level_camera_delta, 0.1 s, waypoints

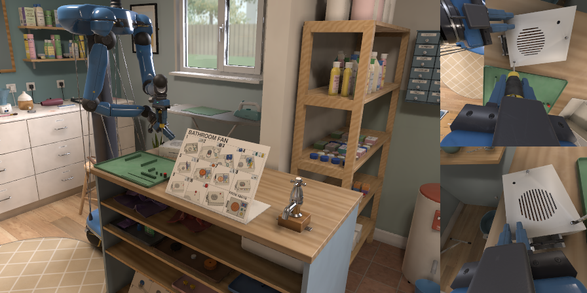R -283 565 1964, 72 66 -23, -31 0 -95, 14. L -322 436 1846, 1 100 0, 81 -1 -59, 33. Base. Camera 639, 1 30 95, 100 -2 0

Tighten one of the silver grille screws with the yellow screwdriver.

R499503499500500500500 L502501498500427500467 B500500501
